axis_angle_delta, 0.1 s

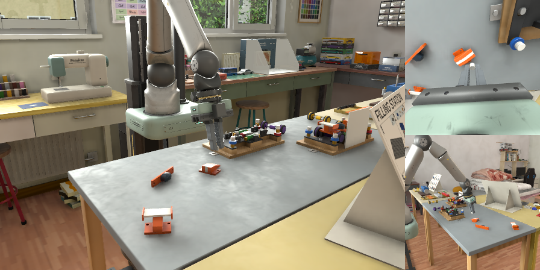R 531 -100 71, 27 -1 -96, 3 100 0, 13. Camera 1189 -623 373, -77 56 -31, 58 81 0

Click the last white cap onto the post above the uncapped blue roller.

position: -4.3 2.9 0.7; rotation: -0.14 0.65 0.74 1.1; gripper: 0.0
